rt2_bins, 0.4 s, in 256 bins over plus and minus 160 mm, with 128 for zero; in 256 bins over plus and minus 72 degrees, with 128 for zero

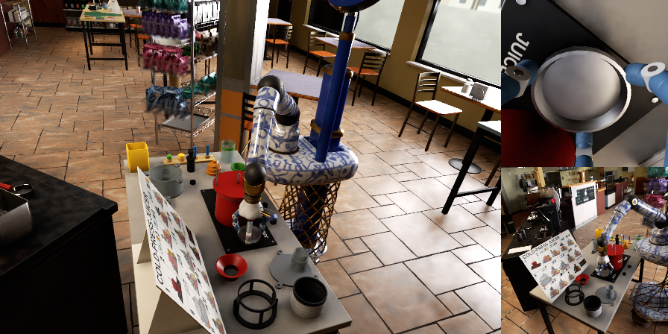R 370 417 44, 0 0 -100, 99 12 0, 83, tips 0 -53 147, 41 24 147, -42 24 147. Base. Camera 766 1310 878, -34 -80 -50, -94 34 9

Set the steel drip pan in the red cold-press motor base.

0 129 121 122 128 128 128 133 128 128 128 128 128 128 128 128 128 128 128 128
